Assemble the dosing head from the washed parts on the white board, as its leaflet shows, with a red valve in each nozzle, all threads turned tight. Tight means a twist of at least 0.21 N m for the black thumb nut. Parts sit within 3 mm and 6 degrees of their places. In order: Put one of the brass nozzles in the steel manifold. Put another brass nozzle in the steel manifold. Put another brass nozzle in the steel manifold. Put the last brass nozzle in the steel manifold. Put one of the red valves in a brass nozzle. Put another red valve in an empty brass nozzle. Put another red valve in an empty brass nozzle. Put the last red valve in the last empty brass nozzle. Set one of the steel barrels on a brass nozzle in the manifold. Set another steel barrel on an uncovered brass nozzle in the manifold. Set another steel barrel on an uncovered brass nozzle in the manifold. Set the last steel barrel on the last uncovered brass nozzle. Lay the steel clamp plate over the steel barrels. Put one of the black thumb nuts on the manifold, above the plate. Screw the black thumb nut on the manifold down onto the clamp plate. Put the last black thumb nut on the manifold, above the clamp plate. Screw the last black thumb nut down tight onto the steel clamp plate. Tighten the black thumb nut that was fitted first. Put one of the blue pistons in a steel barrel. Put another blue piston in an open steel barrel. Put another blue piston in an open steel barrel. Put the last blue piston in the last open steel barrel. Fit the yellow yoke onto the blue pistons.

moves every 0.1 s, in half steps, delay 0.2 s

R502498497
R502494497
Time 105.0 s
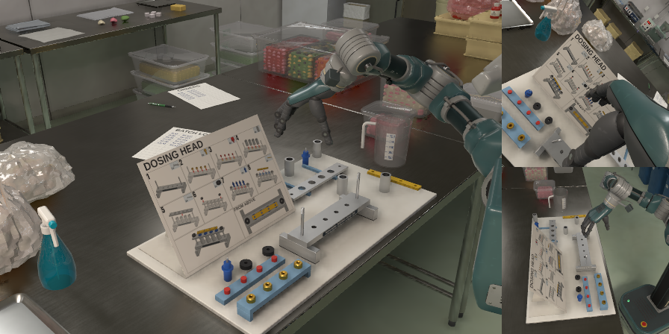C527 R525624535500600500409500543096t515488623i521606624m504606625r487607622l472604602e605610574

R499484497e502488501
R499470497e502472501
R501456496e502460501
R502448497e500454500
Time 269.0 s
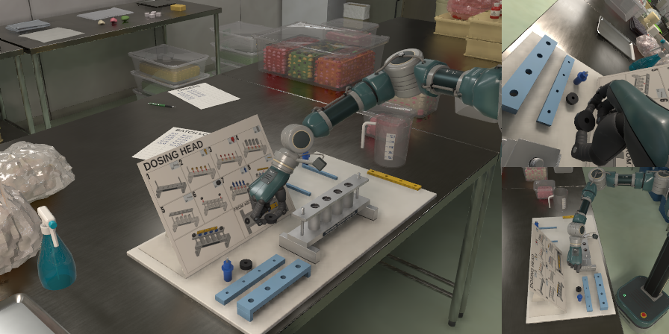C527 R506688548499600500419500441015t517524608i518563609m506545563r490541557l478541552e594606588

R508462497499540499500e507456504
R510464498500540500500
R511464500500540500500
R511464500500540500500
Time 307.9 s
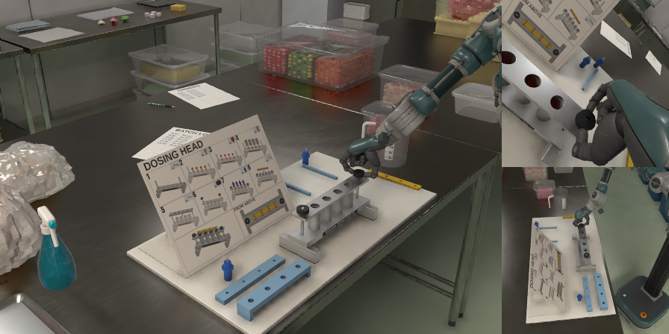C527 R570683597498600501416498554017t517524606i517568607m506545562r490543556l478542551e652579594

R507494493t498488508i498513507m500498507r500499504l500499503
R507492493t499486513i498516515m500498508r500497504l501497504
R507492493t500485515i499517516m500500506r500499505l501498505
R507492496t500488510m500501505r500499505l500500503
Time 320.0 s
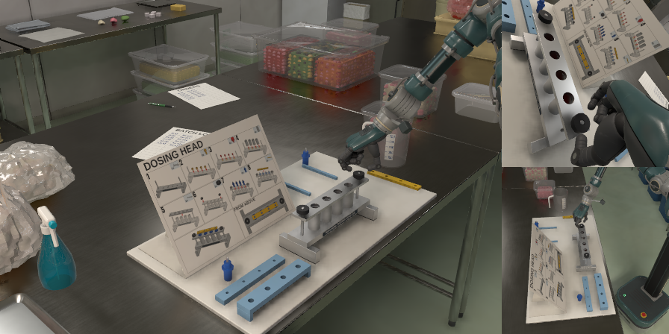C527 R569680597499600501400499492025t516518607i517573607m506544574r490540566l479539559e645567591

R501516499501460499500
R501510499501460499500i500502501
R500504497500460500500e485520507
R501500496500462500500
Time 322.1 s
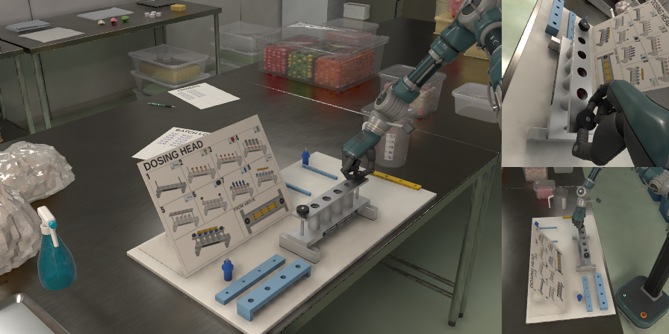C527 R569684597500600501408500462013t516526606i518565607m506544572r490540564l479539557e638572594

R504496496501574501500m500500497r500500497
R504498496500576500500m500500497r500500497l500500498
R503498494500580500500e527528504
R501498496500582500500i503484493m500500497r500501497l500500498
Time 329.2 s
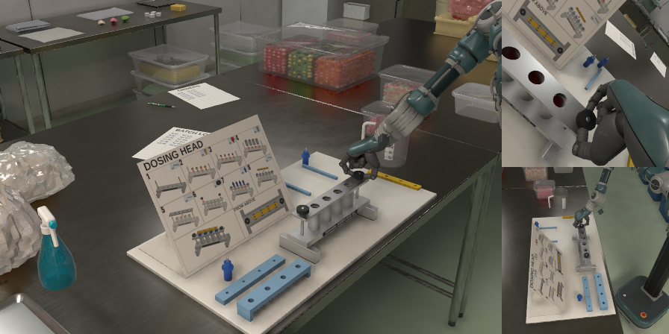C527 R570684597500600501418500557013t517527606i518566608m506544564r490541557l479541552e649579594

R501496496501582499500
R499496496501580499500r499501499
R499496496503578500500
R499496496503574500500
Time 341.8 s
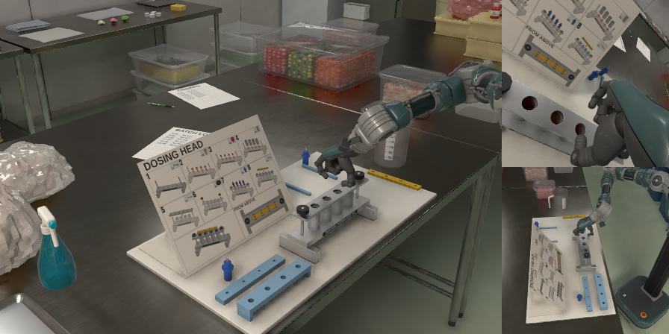C527 R549677575501600501428500569028t516517607i516577607m506543574r490540566l478539559e640615596

R484498482500460500500
R486500480499460501500
R486498480499462501500
R486498480500462500500
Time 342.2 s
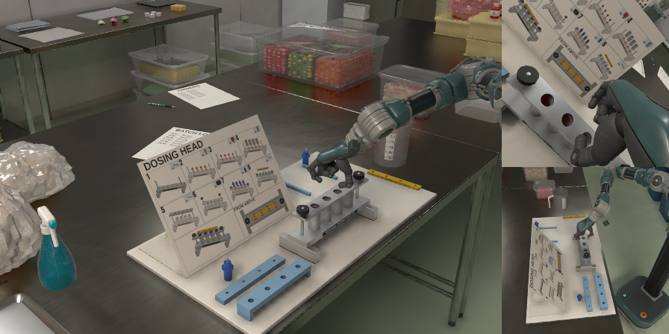C527 R546677572501600501411500546028t516517607i516577607m506543574r490540566l478539559e641612596

R484498482500460500500
R484500479500460500500
R486500480499460501500
R484500479499460501500
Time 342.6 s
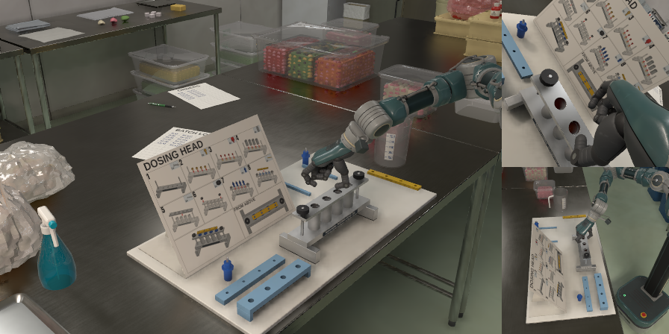C527 R543677568501600501402500520028t516517607i516577607m506543574r490540566l478539559e641612596

R484500482500462500500
R483500478500462500500
R483500478500460500500
R483498478500460500500
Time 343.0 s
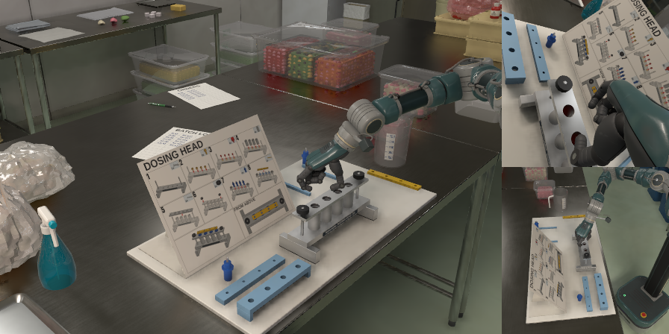C527 R539677565500600501400500492028t516517607i516577607m506543574r490540566l478539559e639613596

R483498478500460500500e476510499
R483500478500460500500
R483500478500460500500
R481502476500460500500
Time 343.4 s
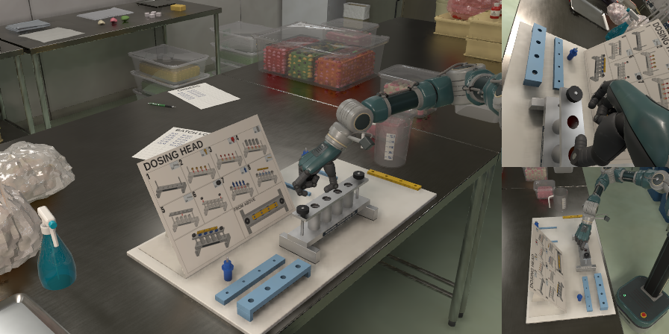C527 R535677560500600501406501465028t516517607i516577607m506543574r490540566l478539559e635616596

R480500475500460500500
R477502472500460500500
R477502472499462501500
R477510472500468500500
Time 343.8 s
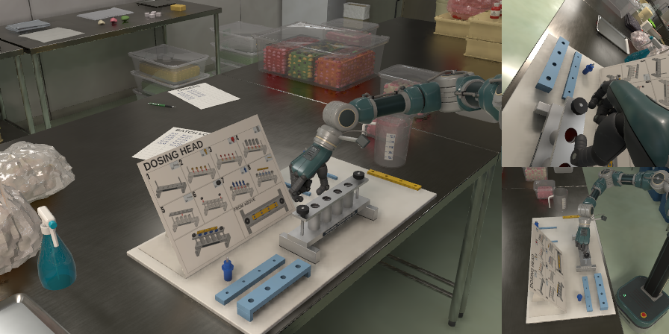C527 R531678556500600501420501440028t516517607i516577607m506543574r490540566l478539559e628621594

R478516476500476500500
R488526483500486500500
R497532492
R503522497
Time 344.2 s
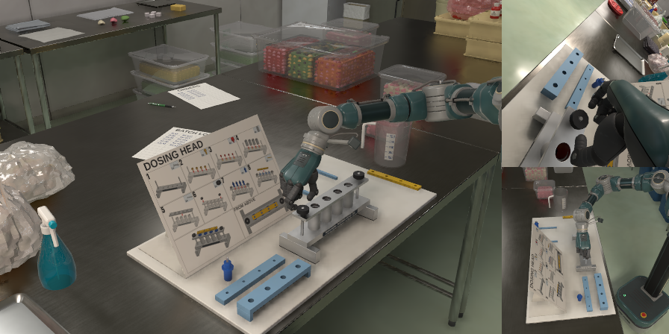C527 R526680551500600501434501425028t516517607i516577607m506543574r490540566l478539559e620627591

hold
R501500499
hold
Rt500504499i500497500
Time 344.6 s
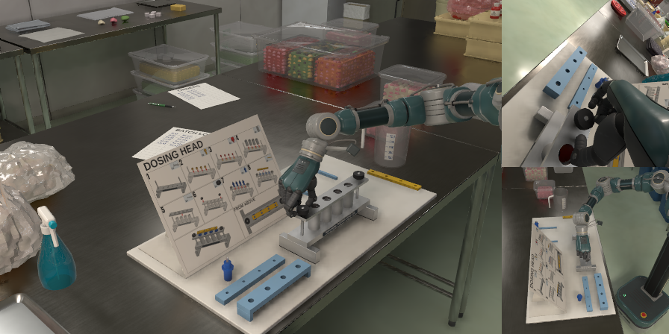C527 R526684551500600501435500424028t516517607i516577607m506543574r490540566l478539559e619629590

R503498494t501506499i501495500
R506498491
Ri501495500
Rt500501500i500495500
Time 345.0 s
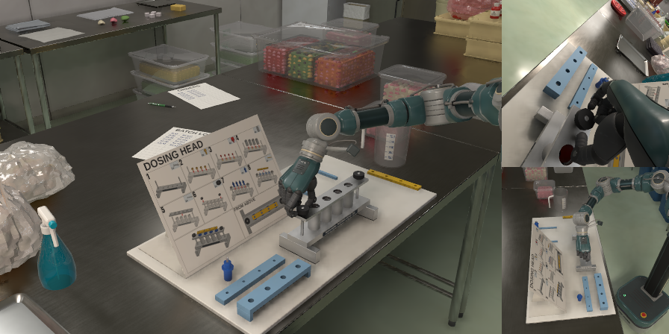C527 R526684550500600501435500424022t516521606i517573607m506543574r490540566l478539559e619629590

Ri500495500
Rt500502500i500495500
Rt501503500i500501500
Rt500500501i500499500
Rt500505499i501494498m500500499r500500499l501500499
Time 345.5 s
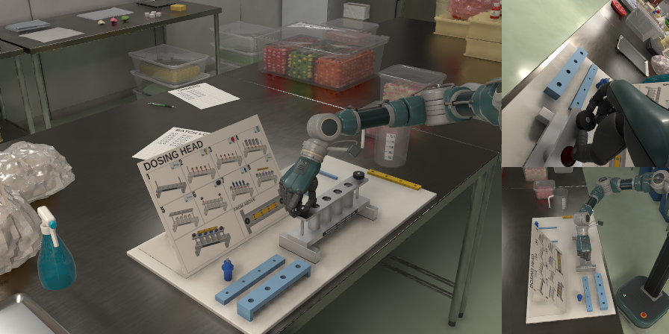C527 R526684550500600501435500424017t517523606i517568608m506543574r490540566l478539559e619629590

R503498497500504500500t500510497i502487495m500500497r500500497l501500497
R503498497500522500500t501515494i503484492
R503498497500542500500i503486493m500500497r500500497
R503498497501558501500t502516494i503485493m500500497r500500497l501501497
R503498497501568501500m500500497
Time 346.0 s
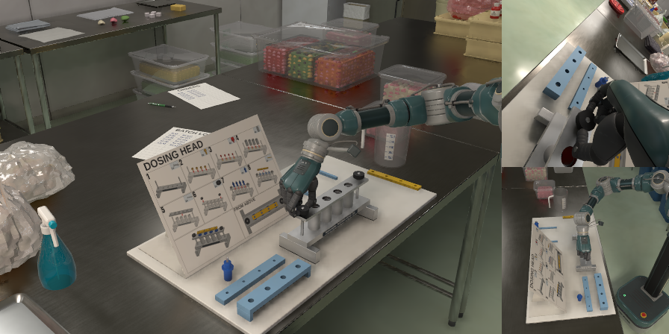C527 R526684550500600501430501428015t516525606i517566607m506543572r490540564l479539557e620629591

R503498497500574500500m500500497r500500497
R503498497499578501500t505515494m500500497r500501497l500500498
R503498497500582503500
R503498497501584501500m500500497r500501498l500500498
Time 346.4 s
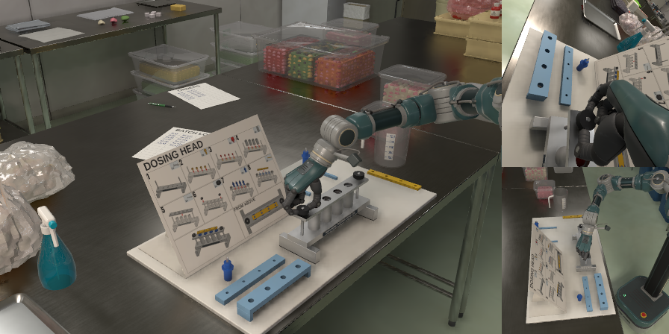C527 R527684550501600501406501465013t514526606i518566607m506543568r490540560l479540554e624628592

R503496497501586501500
R501496499501586501500
R501496499501584501500t505514494m500501498r500501499l500501499
R501496499500582500500
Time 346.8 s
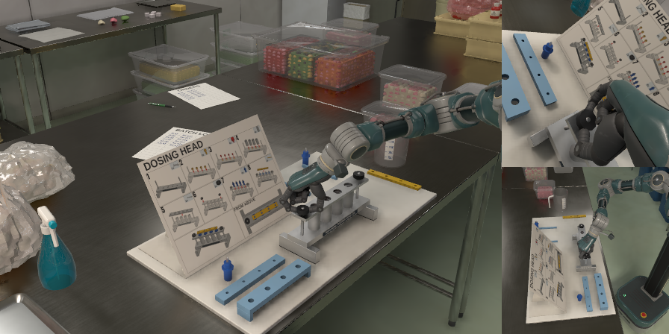C527 R527685550500600500402500522013t515527606i518566607m506543564r490541558l479540552e623635588

R501496499501578499500e446546455
R501496499501574499500m500501500r500501499l500501499
R501496499503568500500
R500496500503558500500
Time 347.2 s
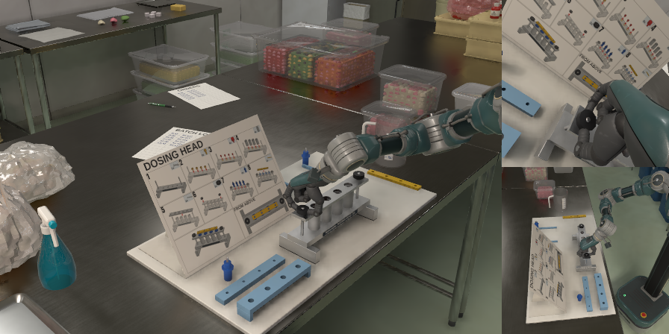C527 R528685550500600500429500570013t515527606i519566608m506544563r490542557l478541551e614646580

R500496500501536499500
hold
R500496500500504500500
hold
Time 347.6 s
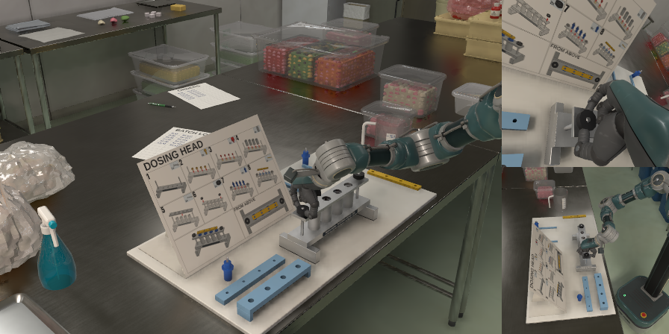C527 R528685550500600501460499592013t515527606i519566608m506545563r490542556l478542551e606652572

Rt506514494r499501500
Rt505511496i501489495
Rt502504499i500496499r500500499
Rt500499500i500501500r501499500
hold
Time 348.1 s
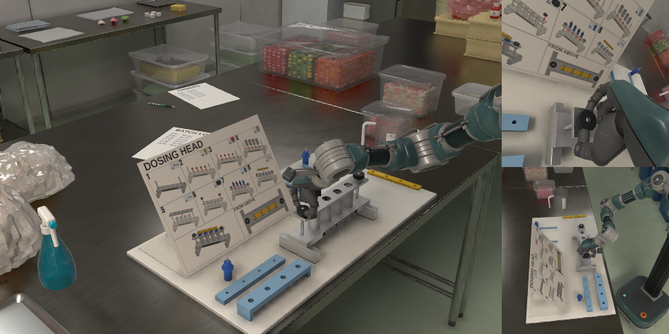C527 R528685550499600500462499592013t515527606i519566608m506545563r490543556l478542551e606652572

Rt500498499i500501499
Rt500498500i500502500
Rt500495500i499507500m500499502r500500502l500499501
Rt501492500i499508500m500499505r499500504l500499503
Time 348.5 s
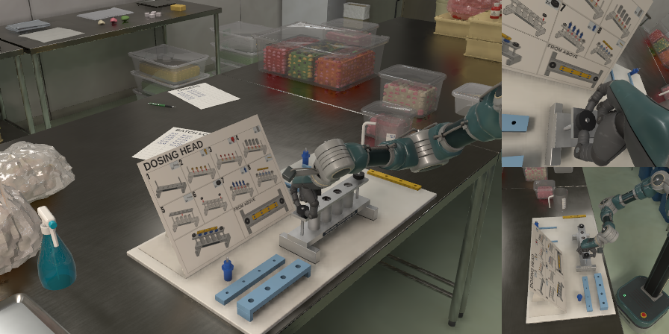C527 R528684550499600501462499592016t514525607i518567608m506545563r491542556l478542550e606652572

Rt501492500i498505500m500498507r499499503l501498506
Rt502498500m500499507r500499506
R503498497501496499500m500500506r500499505l500499502
R503498497501478499500r500499505l500500502
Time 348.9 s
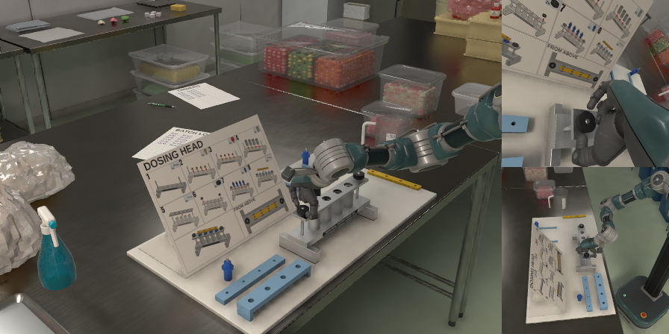C527 R527684550500600501462499593027t515517607i517575608m506544568r490542559l478540554e606652572

R501500499500456500500m500500502r500500502
R501500499500438500500m500500501r500500502l501500503e546462547
R501500499500428500500
R501498496500422500500t500501500
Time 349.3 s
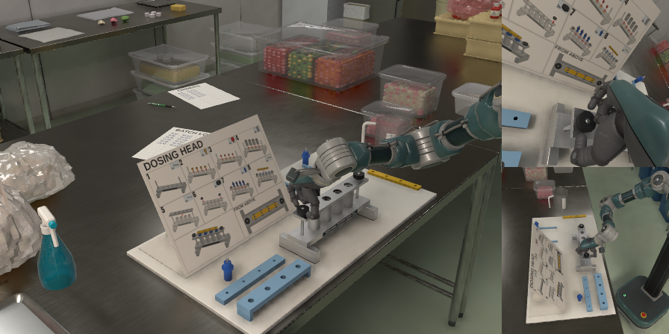C527 R527684550500600501449499586026t516518607i516575608m506544573r490540565l478539557e609650575

R501500496499420499500l500500501
R500498497499420499500
R500498497499424501500
R500498497499432501500
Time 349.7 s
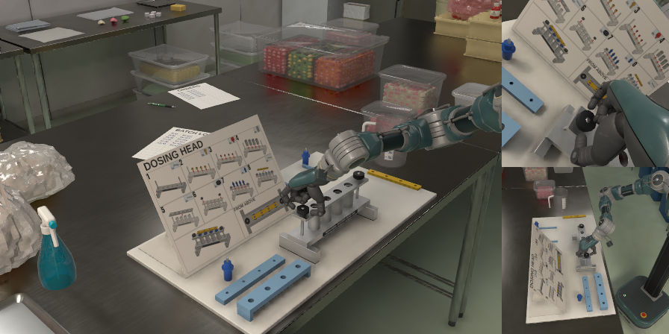C527 R527684550501600501413500549026t516518607i516575608m506544574r490540566l479539559e618641584

R500498497499442501500
R500496497499464501500
R501498499
hold
